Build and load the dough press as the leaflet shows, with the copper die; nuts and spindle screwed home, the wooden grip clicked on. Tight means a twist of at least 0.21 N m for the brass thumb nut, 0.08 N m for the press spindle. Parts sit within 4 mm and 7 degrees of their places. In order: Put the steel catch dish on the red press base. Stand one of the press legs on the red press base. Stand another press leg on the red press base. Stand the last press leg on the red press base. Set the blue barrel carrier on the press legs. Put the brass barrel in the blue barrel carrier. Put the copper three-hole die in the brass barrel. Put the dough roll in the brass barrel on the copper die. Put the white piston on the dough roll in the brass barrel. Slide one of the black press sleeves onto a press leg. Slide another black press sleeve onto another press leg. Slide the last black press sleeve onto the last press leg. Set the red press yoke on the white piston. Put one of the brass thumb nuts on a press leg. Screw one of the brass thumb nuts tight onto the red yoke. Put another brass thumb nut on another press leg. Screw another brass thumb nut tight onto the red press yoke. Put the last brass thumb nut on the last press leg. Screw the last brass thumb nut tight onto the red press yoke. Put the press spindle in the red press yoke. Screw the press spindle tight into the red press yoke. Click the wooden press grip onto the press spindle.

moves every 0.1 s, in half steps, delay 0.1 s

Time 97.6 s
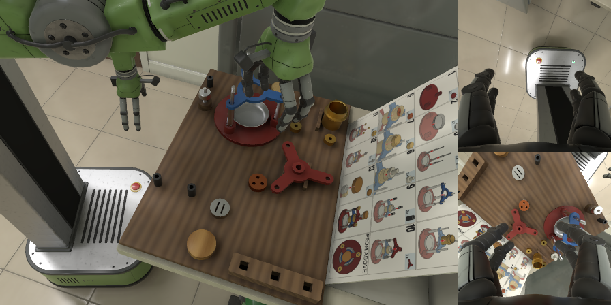C554 R527611356498600499447500585076t518451647i518542647m482543647r482456647e454569351 L437707438500600500503500400126t518574647i518426647m482426647r482574647e373604455

R528532376500518497500t500508500i500495500m500495500r500505500
R527540377500518497500t500508500i500496500m500495500r500505500
R527546380500518497500t500506500i500499500m500499500r500501500
R526552387498518496500t500504499i500490498m500490498r500510498
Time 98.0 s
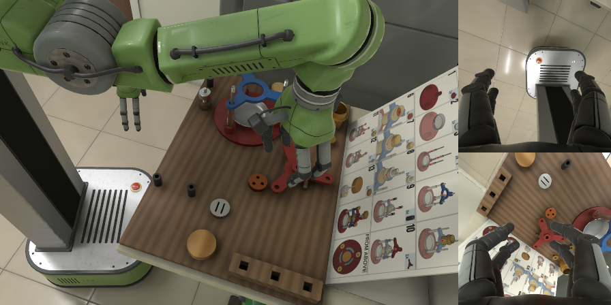C554 R534619327499600501460499592056t518462647i518533647m482534647r482465647e461572337 L437707438500600500503500400126t518574647i518426647m482426647r482574647e373604455

R523550399497516497500t500503500i500499500m500499500r500503500
R516542424497512497500t500503499i500496499m500496499r500504499
R511526453500508497500t500503500i500504500m500504500r500497500
R504512481t500503500i500503500m500502500r500498500
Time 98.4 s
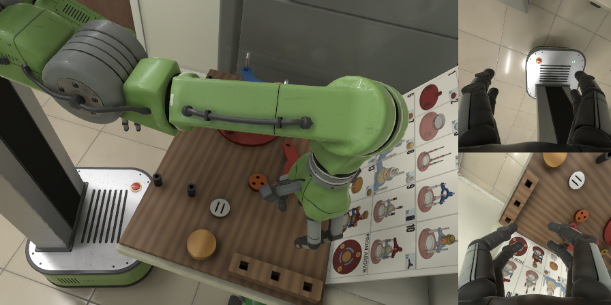C554 R538628309499600500469499595048t518465647i518529646m482530646r482470647e465572331 L437706438500600500503500400126t518574647i518426647m482426647r482574647e373604455

hold
hold
hold
R499498501499500499500
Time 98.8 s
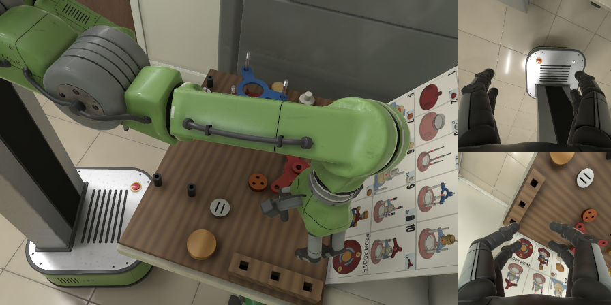C554 R539630306500600501470499596048t518468646i518532646m482531646r482468646e465573329 L437706438500600500503500400126t518574647i518426647m482426647r482574647e373604455

hold
B501503500
B504511500
B508522500
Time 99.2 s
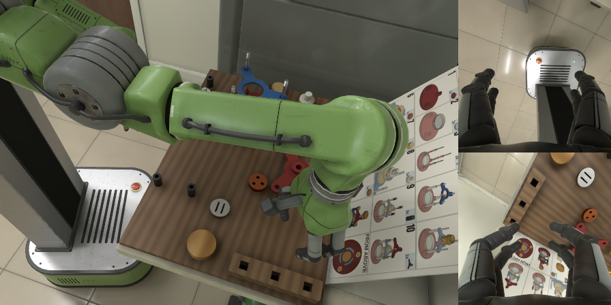C554 R539630306500600500470500596048t518468646i518532646m482531646r482468646e465573330 L437706438500600500503500400126t518574647i518426647m482426647r482574647e373604455

B511533500
R502496513 B514542500
B517550500
B520557500
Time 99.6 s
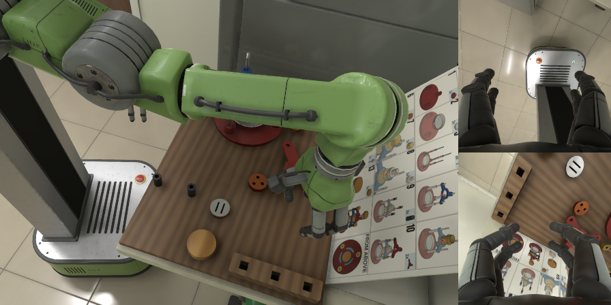C554 R542630318500600500471500596048t518468646i518532646m482531646r482468646e469573342 L441706450500600500503500400126t518574647i518426647m482426647r482574647e377604467

B521562499
B522565499
B522566500
B523567500
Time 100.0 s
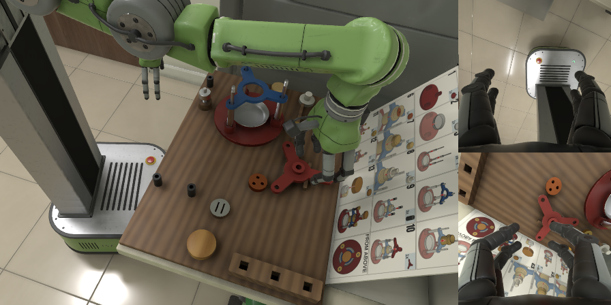C554 R550630344500600500471500596048t518468646i518532646m482531646r482468646e477573367 L449707476500600500503500400126t518574647i518426647m482426647r482574647e385604492

B522564500
B521560499
B519555500
B516548500
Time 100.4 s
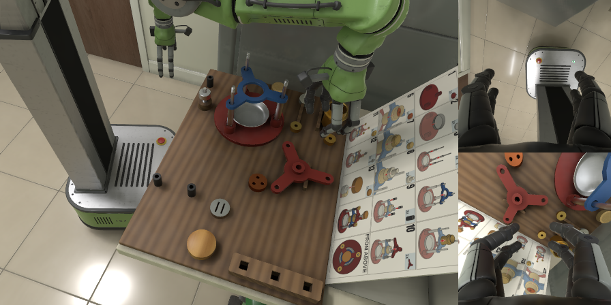C554 R559630371500600500471500596048t518468646i518532646m482531646r482468646e485573394 L457707503500600500503500400126t518574647i518426647m482426647r482574647e393604519

B513539500
B510530500
B507520500
hold
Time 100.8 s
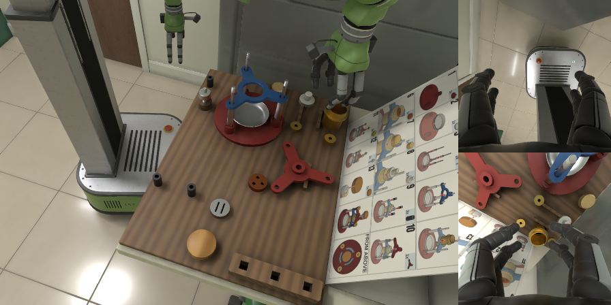C554 R564630389500600500471500596048t518468646i518532646m482531646r482468646e490573411 L463707520500600500503500400126t518574647i518426647m482426647r482574647e399604537

hold
hold
hold
hold
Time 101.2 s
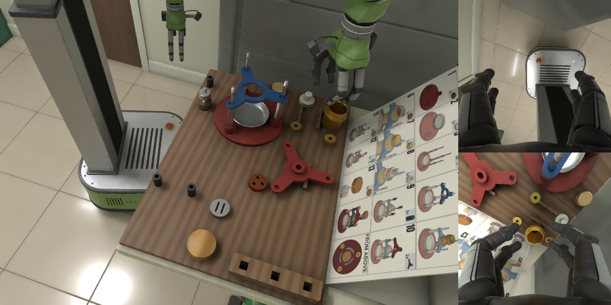C554 R565630390500600500471500596048t518468646i518532646m482531646r482468646e491573413 L463706522500600500503500400126t518574647i518426647m482426647r482574647e399604539

hold
hold
hold
hold
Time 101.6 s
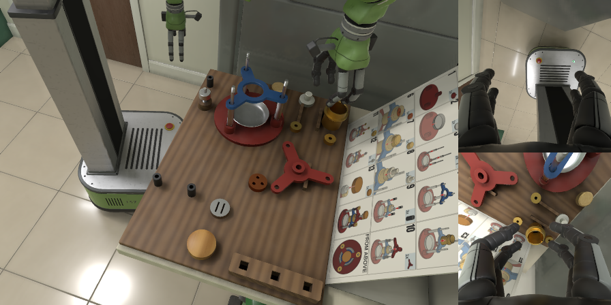C554 R565630390500600500471500596048t518468646i518532646m482531646r482468646e491573413 L463707522500600500503500400126t518574647i518426647m482426647r482574647e399604539

hold
R499506518500502500500
R506516538500504500500
R527528539500508500500
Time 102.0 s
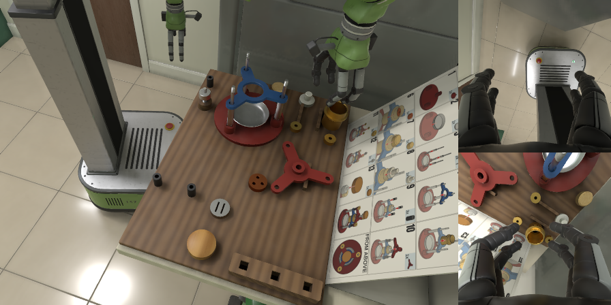C554 R565631391500600500471500596048t518468646i518532646m482531646r482468646e491573414 L463706522500600500503500400126t518574647i518426647m482426647r482574647e399604539

R546532524500510500500
R547526500500508500500
R533516482
R516506480500502497500
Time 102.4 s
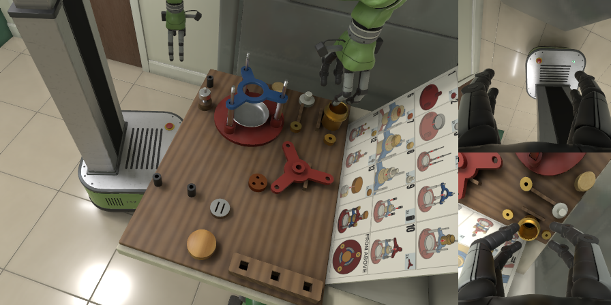C554 R572637396499600500477500597048t518468646i518532646m482532646r482468646e498571415 L463707522500600500503500400126t518574647i518426647m482426647r482574647e399604539

R503500491500502497500
hold
R496496502
hold
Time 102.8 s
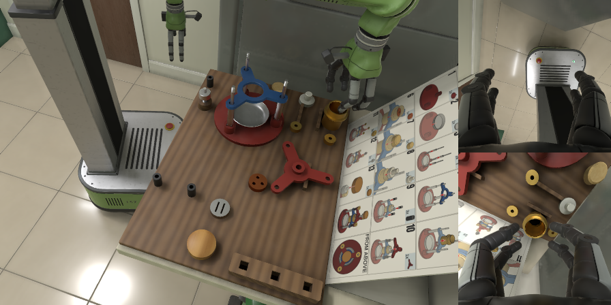C554 R575638393500600500478500598048t518468646i518532646m482532646r482468646e500569413 L463706522500600500503500400126t518574647i518426647m482426647r482574647e399604539

hold
R500500503
hold
hold
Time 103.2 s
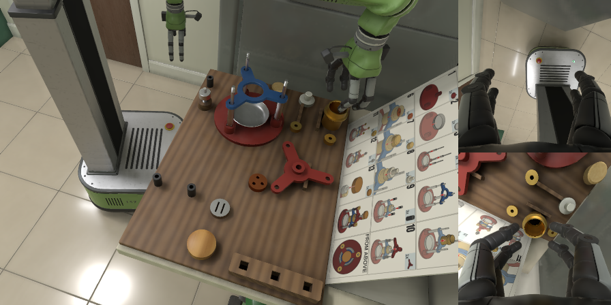C554 R575638393500600500478500598048t518468646i518532646m482532646r482468646e500569414 L463707522500600500503500400126t518574647i518426647m482426647r482574647e399604539

hold
R497520500
R497542500
R496548502
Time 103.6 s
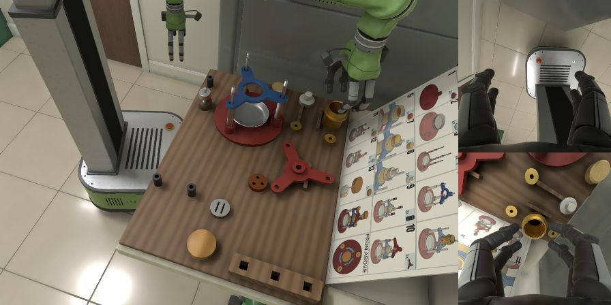C554 R575641393500600500478500598048t518468646i518532646m482532646r482468646e501569413 L463706522500600500503500400126t518574647i518426647m482426647r482574647e399604539

R499536501
R499520501
hold
hold
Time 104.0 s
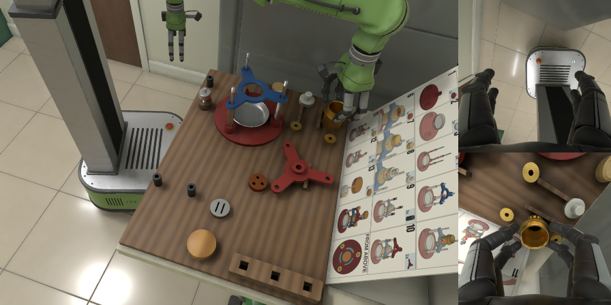C554 R575648393500600500478500598048t518468646i518532646m482532646r482468646e502570413 L463707522500600500503500400126t518574647i518426647m482426647r482574647e399604539

hold
hold
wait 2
R496498502
hold
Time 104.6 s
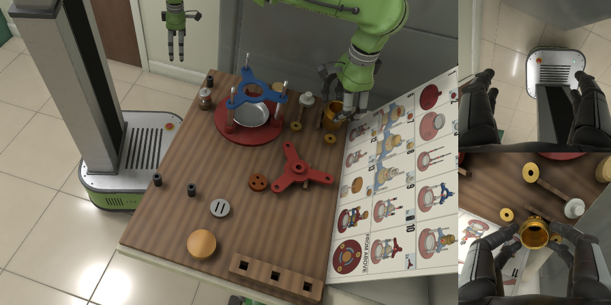C554 R575648393500600500478500598048t518468646i518532646m482532646r482468646e501570413 L463707522500600500503500400126t518574647i518426647m482426647r482574647e399604539

hold
hold
Rt500503500i500498500m500498500r500503500
Rt500508500i500492500m500492500r500508500
Rt500512500i500488500m500488500r500512500
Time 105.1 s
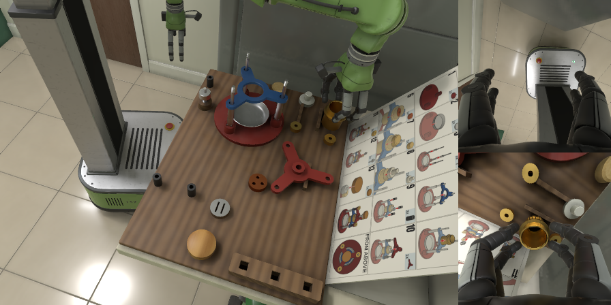C554 R575647393500600500478500598047t518469646i518532646m482531646r482468646e501571413 L463707522500600500503500400126t518574647i518426647m482426647r482574647e399604539

Rt500512500i500489500m500488500r500512500
Rt500502499i500498499m500497499r500503499
Rt500506497i500491497m500488496r500511496
Rt500510495i500485494m500482493r500516493
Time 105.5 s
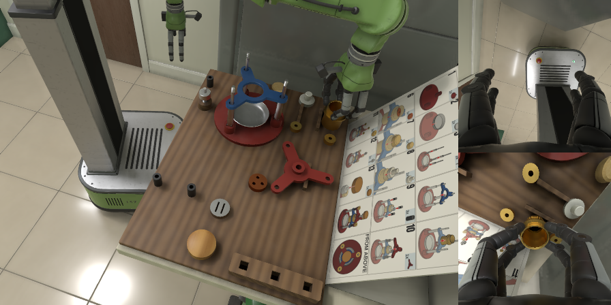C554 R575647393500600500478500598031t518477647i518524647m482525647r482476647e501570413 L463706522500600500503500400126t518574647i518426647m482426647r482574647e399604539

Ri500486495m500483494r500516494
R499492501
R496472502i500487496m500483494r500516495
R493444507
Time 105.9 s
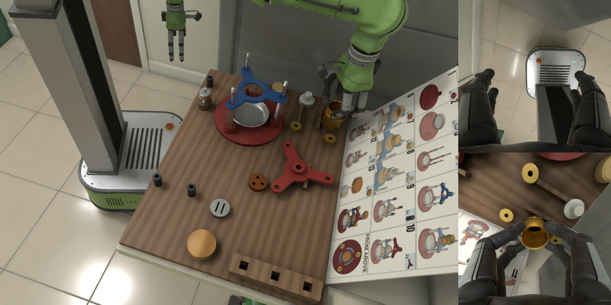C554 R575647394500600500478500598028t519478646i518522645m482523646r482477646e501571413 L463707522500600500503500400126t518574647i518426647m482426647r482574647e399604539

R477416525t500510496i500485495m500482493r500517494
R458400545t500512496i500483494m500480493r500519493
R436404563t500514495i500481493m500477491r500522492
R418418571
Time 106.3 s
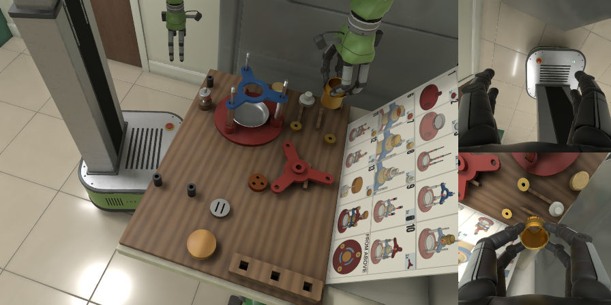C554 R569630399501600500478501598027t519478645i518522645m482523646r482477646e495573417 L463707522500600500503500400126t518574647i518426647m482426647r482574647e399604539

R398438563t499513495
R384452542
R374466506e399498512 Le501502499
R376476472e400488502 Le501502499
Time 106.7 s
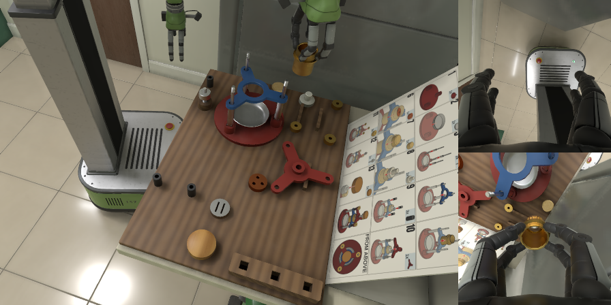C554 R548618411502600499478501597027t519479645i518522645m482523646r482478646e477578424 L463707522500600500503500400126t518574647i518426647m482426647r482574647e399604539

R386490440e413488493
R403500426e432492491 Le504498498
R428508433
R453510451
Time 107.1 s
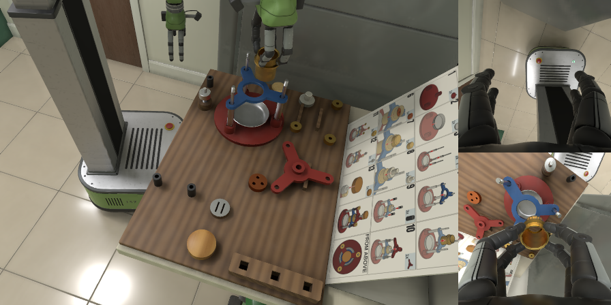C554 R526617399502600500478500598027t519479645i518522645m482523646r482478646e458577424 L463707522500600500503500400126t518574647i518426647m482426647r482574647e400604538

R478506474
hold
hold
hold
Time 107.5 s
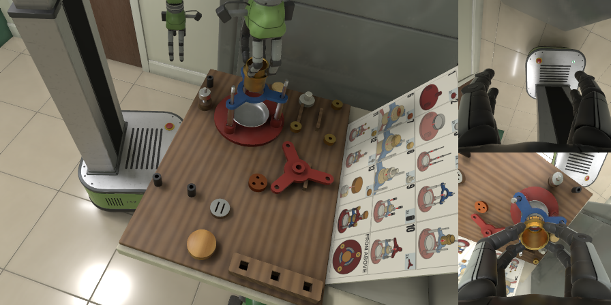C554 R522618394500600500478500597027t519479645i518522645m482523646r482478646e454577423 L463706522500600500503500400126t518574647i518426647m482426647r482574647e400604539

R497508500500500503500
R497520500
R499522501
R499520501
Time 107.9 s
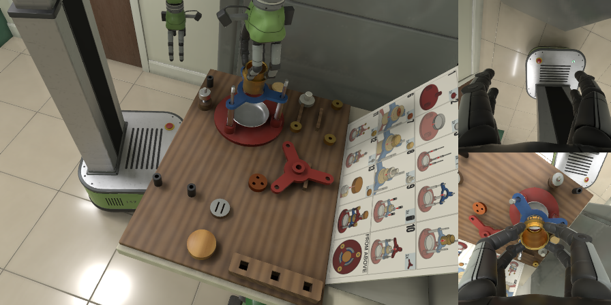C554 R522621394499600500478499597027t519479645i518522645m482523646r482478646e454578423 L463707522500600500503500400126t518574647i518426647m482426647r482574647e400604539

R499530501
R496542502
R497540500
R497528500
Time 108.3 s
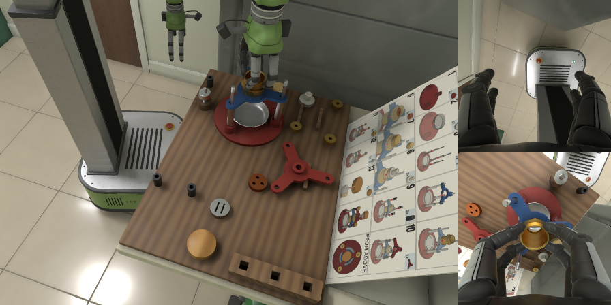C554 R522629394499600500478499597027t519479645i518522645m482523646r482478646e454582423 L463707522500600500503500400126t518574647i518426647m482426647r482574647e400604539

R499514501
hold
hold
R497498500i501481493m501478492r501521492
R497500500t499510497i501486495m501483494r501516494
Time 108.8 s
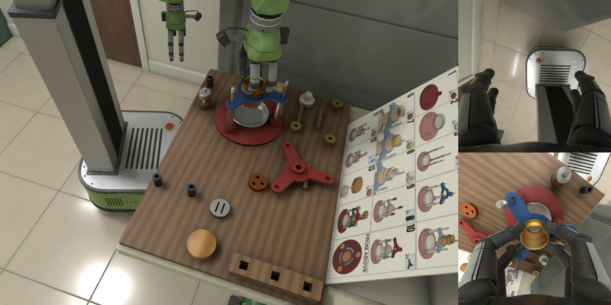C554 R522632394499600500478500598027t519479645i518522645m482523646r482478646e453584423 L463707522500600500503500400126t518574647i518426647m482426647r482574647e400604539

Rt500503499i500495499m500494499r500506499
Rt500499500i500501500m500501500r500499500
Rt500499500i500501500m500501500r500499500
Rt500498500i500502500m500501500r500499500
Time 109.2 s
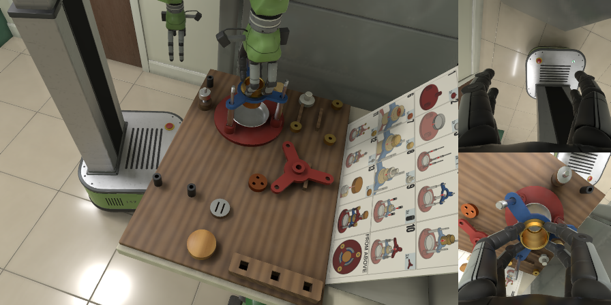C554 R522632394499600500478500597030t519477646i518523646m482525646r482476646e453585423 L463707522500600500503500400126t518574647i518426647m482426647r482574647e400604539

R499494501t500498500i500502500m500501500r500498500
R499490501
R497476500m500501499
R498458496500502500500
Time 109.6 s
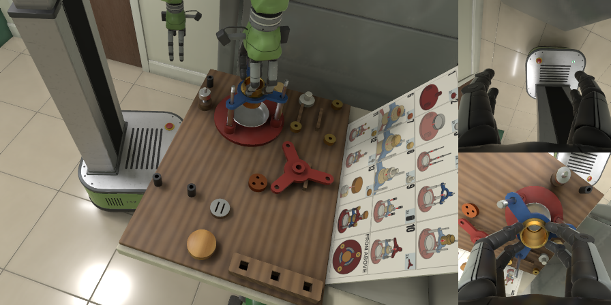C554 R522631394499600500478500597035t519475646i518525646m482526646r482474646e453584423 L463707522500600500503500400126t518574647i518426647m482426647r482574647e400604539

R501434479500508500500m500501500
R501418457500518500500t500498500i500501500r500499500
R505424428500530500500i500502500m500501501
R508446403500538500500t499498501i500502501
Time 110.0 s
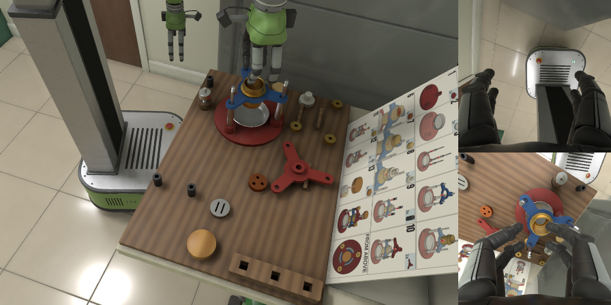C554 R522617388500600500486500599036t519474646i518526646m482527646r482473646e456578421 L463707522500600500503500400126t518574647i518426647m482426647r482574647e400604539

R510478386500544500500e545474443
R510504381500546500500m500501500r500499500e539484441
R509534385497546500500e533506441 Le497502503
R506558396496542499500e529526445 Le500502500
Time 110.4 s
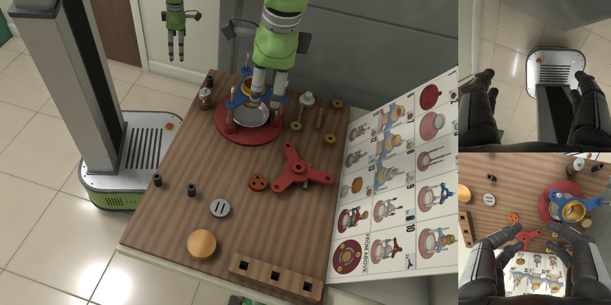C554 R524614365499600501518499598039t518473647i518528647m482528646r482473646e464571410 L463707522500600500503500400126t518574647i518426647m482426647r482574647e399604539

R504582416497534497500
R503598438497526497500
R501608460497516497500
R499606480497510497500
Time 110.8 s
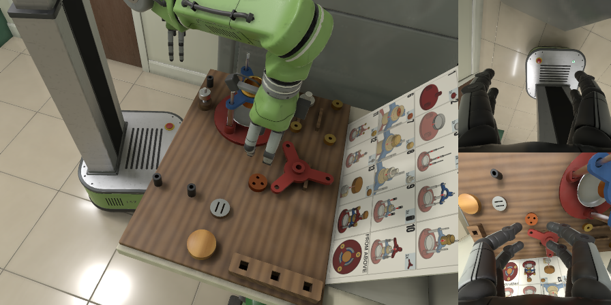C554 R525631348499600501539499592039t518473647i518528647m482528646r482472646e469577400 L463706522500600500503500400126t518574647i518426647m482426647r482574647e399604539

R498584496
R499558501
R499530504
hold
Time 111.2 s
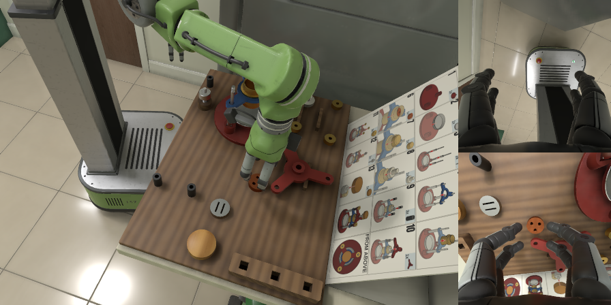C554 R526647346499600501542500591039t518473647i518528647m482528646r482472646e469584398 L463706522500600500503500400126t518574647i518426647m482426647r482574647e399604539

hold
hold
R499522501
R499544501
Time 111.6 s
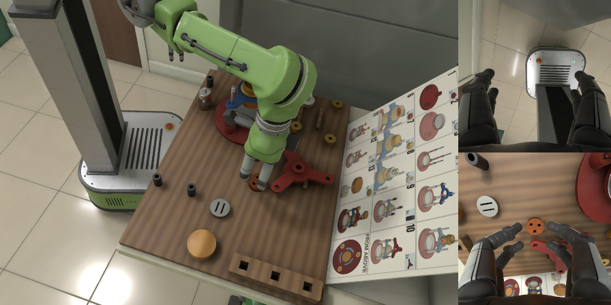C554 R526648347500600500542500591039t518473647i518528647m482528646r482472646e469585399 L463706522500600500503500400126t518574647i518426647m482426647r482574647e399604539

R497550503
R499536501
R499520501
hold
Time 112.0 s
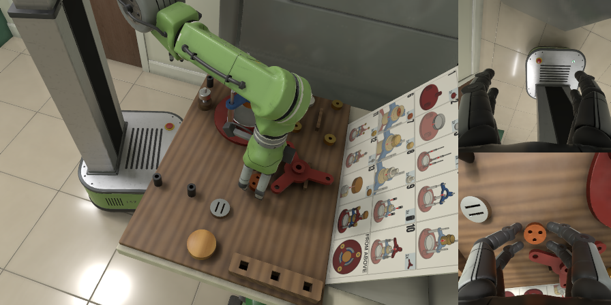C554 R526658347500600501542500591039t518473647i518528647m482528646r482472646e469587399 L463706522500600500503500400126t518574647i518426647m482426647r482574647e399604539

R499498501
hold
Rt500503500i500497500m500498500r500502500
Rt500505500i500495500m500495500r500504500
Rt500505500i500495500
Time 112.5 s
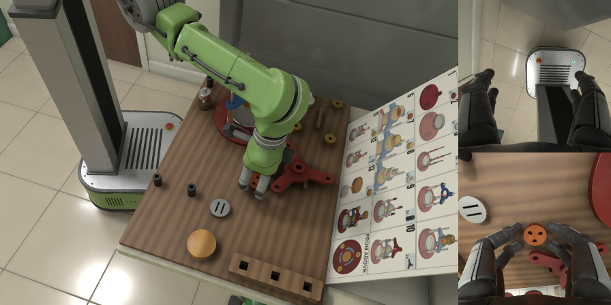C554 R526658347500600500542500591037t518474647i518526647m482528646r482473646e469587399 L463707522500600500503500400126t518574647i518426647m482426647r482574647e399604539

Rt500505500i500495500m500496500r500504500
Rt500505500i500495500m500496500r500504500
Rt500505500i500495500m500496500r500504500
Rt500505500i500494500m500496500r500504500
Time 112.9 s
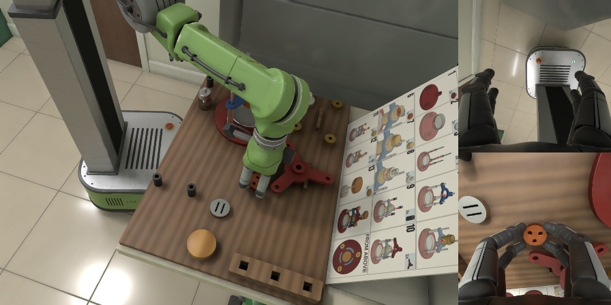C554 R526658347500600500542500591024t518481647i518521647m482522646r482478646e469587399 L463706522500600500503500400126t518574647i518426647m482426647r482574647e399604539

Rt500500499i500499499m500496500r500504500
Rt500500499m500501500r500504500
Ri500501499m500501500r500504500
Rt500505499i500493499m500495499r500504499
Rt500509498i500487497m500489497r500509497
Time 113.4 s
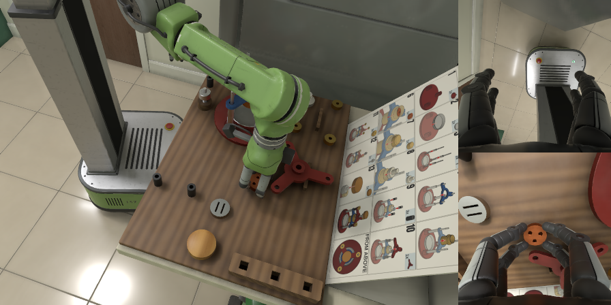C554 R526658346500600500542500591023t518482646i518520646m482521647r482481647e469587399 L463706522500600500503500400126t518574647i518426647m482426647r482574647e399604539

R497494503t500509498i500485496m500487496r500510496
R497476503r500510496
R497456503500498500500t500504499i500492497m500494498r500506498
R499422510500496500500t500504498i500491496m500493497r500508497
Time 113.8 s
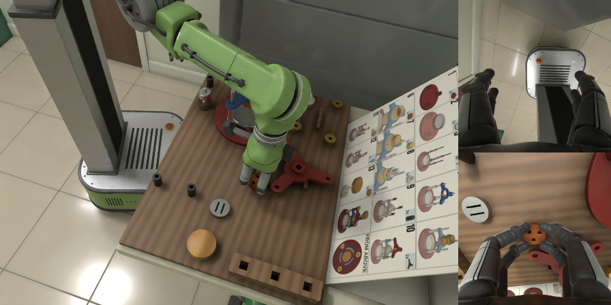C554 R526653347500600500541500591013t519486646i518515646m482516645r482483646e469587399 L463707522500600500503500400126t518574647i518426647m482426647r482574647e399604539

R497398521500494500500t500505498i500490496m500492497r500509497
R494388541500488500500i500489496m500491497r500511496
R494392562501482501500t500507497i500488495m500490496r500512495
R492406582501476501500i500487495m500489496r500513495
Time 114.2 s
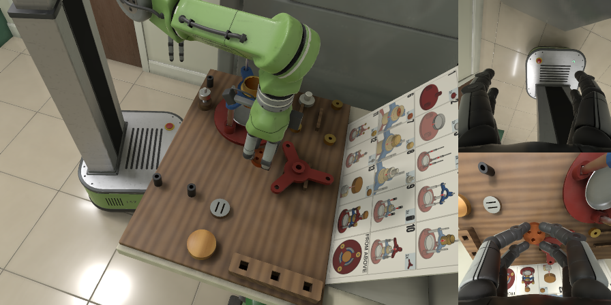C554 R525632354501600500534500594012t519486646i518515646m482515645r482483646e467582404 L463706522500600500503500400126t518574647i518426647m482426647r482574647e399604539

R492422597501470501500t499508496i500486494m500488495r500514494
R490446611500466503500
R490464619500462503500
R489486618501462501500t499508497
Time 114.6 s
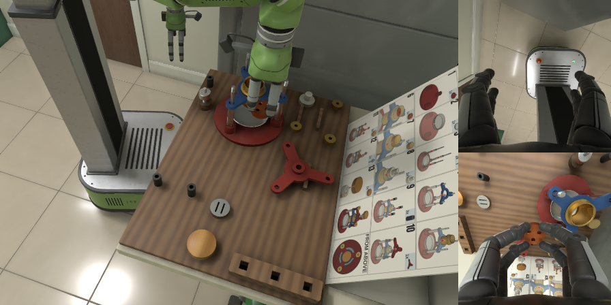C554 R524621372500600499515501599012t519487645i518515646m482515645r482483646e462579412 L463707522500600500503500400126t518574647i518426647m482426647r482574647e399604539

R488502609503466503500
R492512585503474503500
R494514557501482501500
R497508527503490500500
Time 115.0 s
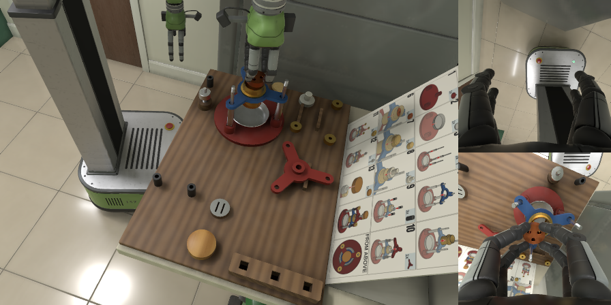C554 R522621392500600499493501600012t519487645i518515646m482515645r482483646e455580422 L463707522500600500503500400126t518574647i518426647m482426647r482574647e399604539

hold
R499498501
R499500501
hold
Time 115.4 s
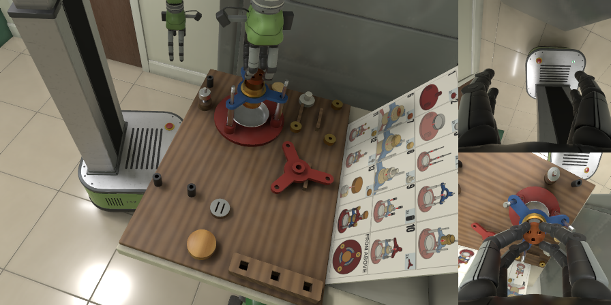C554 R522622394500600500491500600012t519487645i518515646m482515645r482483646e454581423 L463707522500600500503500400126t518574647i518426647m482426647r482574647e399604539

R497510503
R496520502
R496524502
R497518500
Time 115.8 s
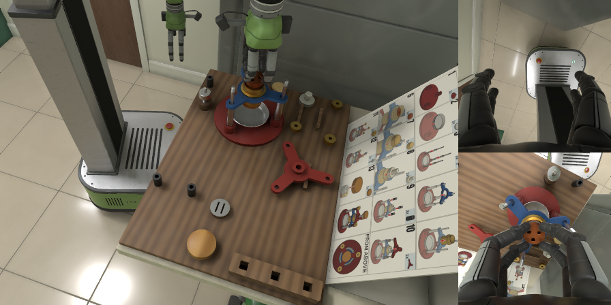C554 R522625395500600500491500600012t519487645i518515646m482515645r482483646e454582423 L463707522500600500503500400126t518574647i518426647m482426647r482574647e399604539

R499510501
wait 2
R497498500
hold
Rt499503498i500492496m500493497r500509496
